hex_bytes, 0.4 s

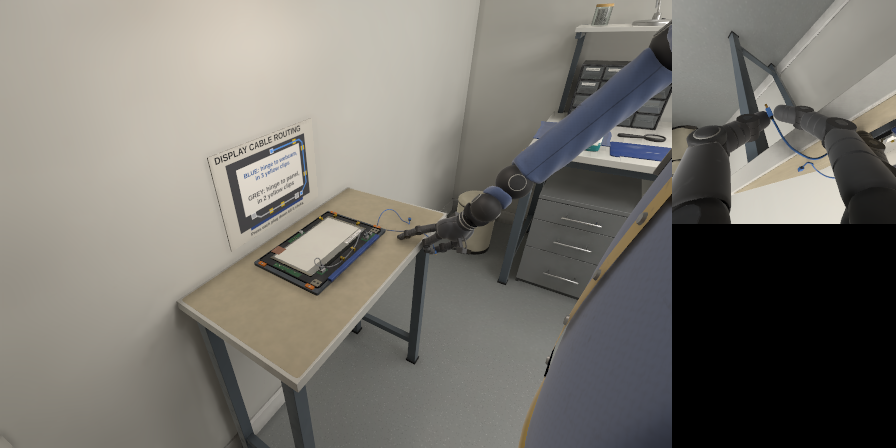R 277 683 937, -39 80 46, -92 -37 -14, 59, tips 0 -30 176, 15 -3 167, -15 107 169. Base. Camera 1468, -3 52 85, 100 5 0

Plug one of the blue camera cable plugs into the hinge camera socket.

80D80A7E5800800800A188008008008008008008007C882E800800800
